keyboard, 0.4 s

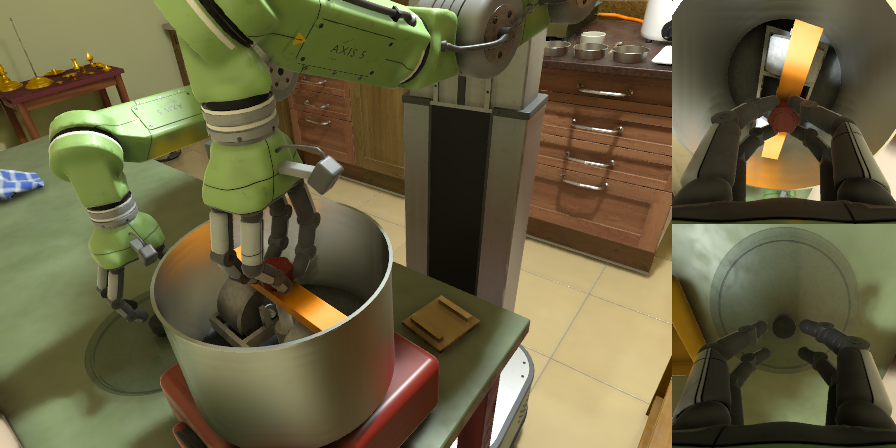R -329 455 531, 0 100 0, -70 0 -72, 34, tips 18 -25 147, 18 25 146, -18 25 146, -18 -25 146. L -90 289 370, 1 100 0, -54 0 -84, 8, tips 19 12 146, 18 -13 146, -18 -14 145, -18 14 146. Base. Camera 535, -5 54 84, 100 10 0

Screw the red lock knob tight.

L> e36 x8 middle 0 -1 1 ring 0 0 1
